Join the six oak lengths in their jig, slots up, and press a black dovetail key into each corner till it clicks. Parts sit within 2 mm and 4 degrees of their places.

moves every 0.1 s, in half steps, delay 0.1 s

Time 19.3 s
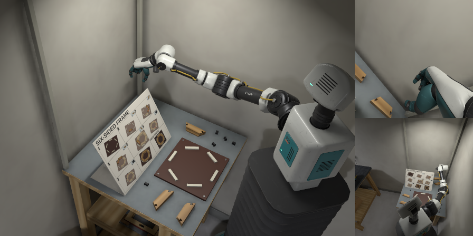C544 R471788615485599509404484522032t515515625i515580625m506544574r490541566l478539560e573758570

R554600484498490481500
R556608483496486491500
R558606483495486497500
R559606481492486500500
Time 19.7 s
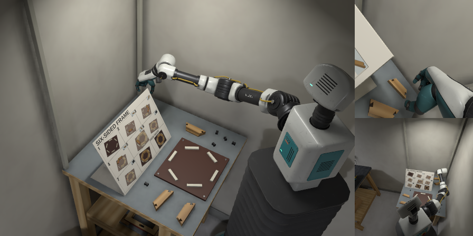C544 R481807612501600506401500517032t515515625i515580625m506544574r490541566l478539560e578763572

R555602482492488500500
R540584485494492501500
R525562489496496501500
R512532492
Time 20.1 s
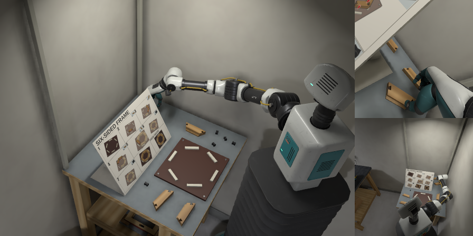C544 R490828609500600501400500509032t515515625i515580625m506544574r490541566l478539560e588767575

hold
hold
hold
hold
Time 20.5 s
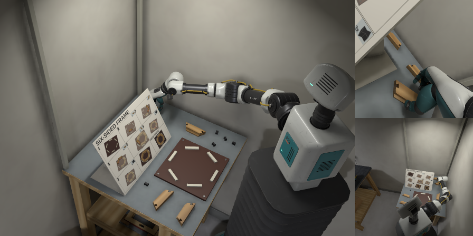C544 R492832608500600500400500509032t515515625i515580625m506544574r490541566l478539560e588769574

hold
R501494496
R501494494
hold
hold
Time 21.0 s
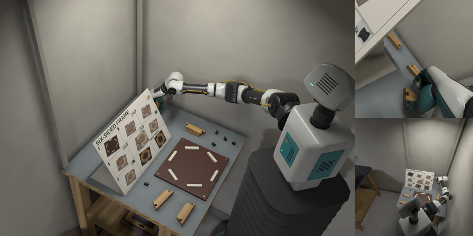C544 R491832608500600500400500509032t515515625i515580625m506544574r490541566l478539560e588769574

hold
R498472502502500500500
R489446506504502501500
R473414513505506503500
R458400516507510504500
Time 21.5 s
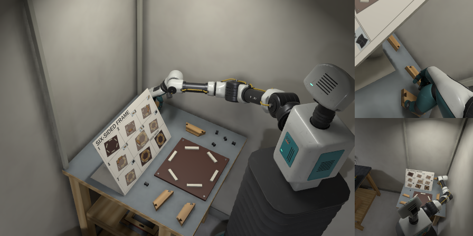C544 R490828609500600501400500509032t515515625i515580625m506544574r490541566l478539560e588767575

R450394517507514504500
R446394516507516504500
R447394510505518503500
R450392506505518505500
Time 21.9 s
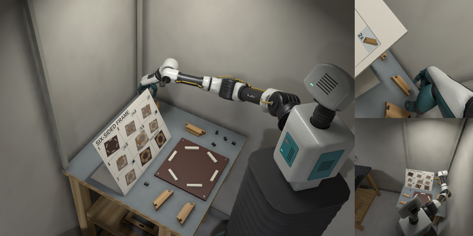C544 R481809613498600506402497517032t515515625i515580625m506544574r490541566l478539560e579763573

R455390503502514511500
R460390504499510516500
R467400502495502526500
R475414491493494533500
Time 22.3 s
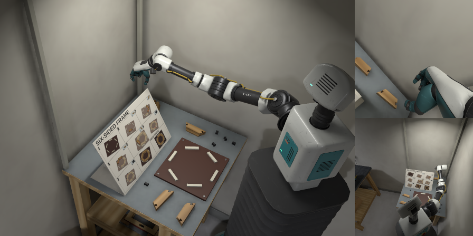C544 R471789614492599507404491527032t515515625i515580625m506544574r490541566l478539560e567757566

R480428466491486535500
R482436437487480532500
R479442412485478524500
R480444398484478517500
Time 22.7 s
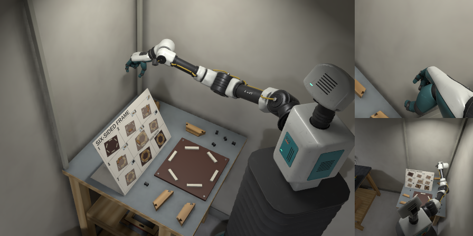C544 R465776611474596501406474522032t515515625i515580625m506544574r490541566l478539560e572755572

R479444392483480513500
R483446393484482509500
R485446393484482507500
R487444391485482505500
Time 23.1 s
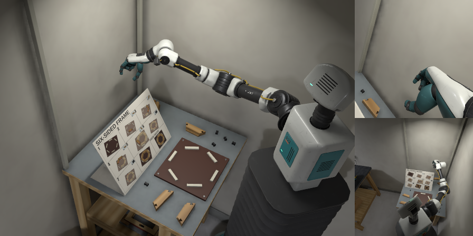C544 R460764589463592486407465512032t515515625i515580625m506544574r490541566l478539560e573756572

R489442392486482507500
R491442392486484507500
R490444394486484507500
R491444392486484507500
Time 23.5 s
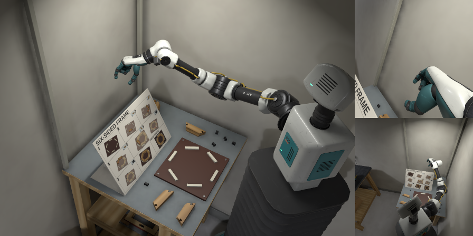C544 R457755571462589475408462505032t515515625i515580625m506544574r490541566l478539560e568757567

R491444390486484507500
R493448393486484507500
R493450391484482509500
R496452389484482509500
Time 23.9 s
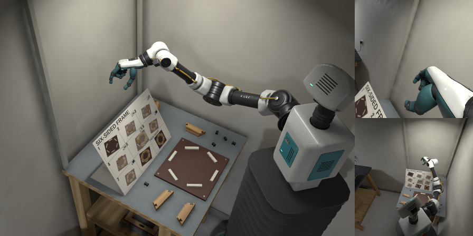C544 R455744548461584462410457499032t515515625i515580625m506544574r490541566l478539560e561759559

R496452389484480509500
R498454389484480509500
R498454389482480511500
R500456390482482511500
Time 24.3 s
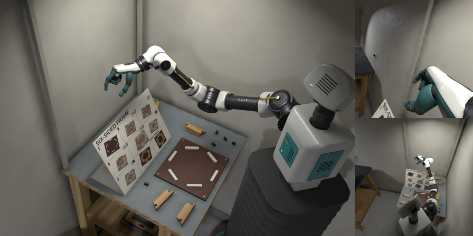C544 R453735526462577448413451492032t515515625i515580625m506544574r490541566l478539560e555761548

R500454390482482511500
R500456390482480509500
R502454388482480509500
R504456389482480509500
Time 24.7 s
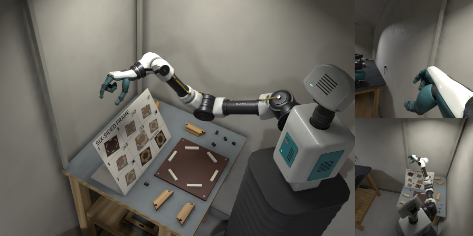C544 R452727504465567435418445488032t515515625i515580625m506544574r490541566l478539560e549761536

R506456389484480509500
R506456389484480509500
R508454387484480509500
R510454388482480509500
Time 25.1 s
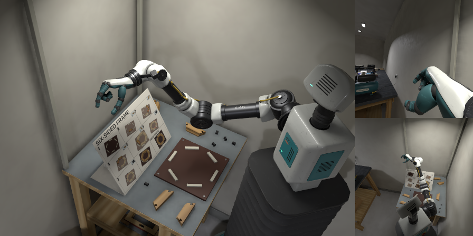C544 R452719483471557424423439483032t515515625i515580625m506544574r490541566l478539560e545760523

R512454388482482509500
R512456388484482507500
R514454391484482507500
R516456391484482507500
